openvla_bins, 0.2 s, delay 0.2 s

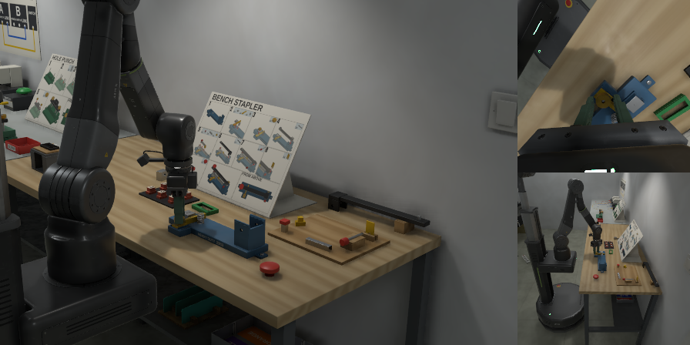R -199 109 1689, -1 95 30, -2 -30 95, 35. Base. Camera 668, 2 -95 -30

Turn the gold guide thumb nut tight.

128 128 128 129 52 104 82 128 128 128
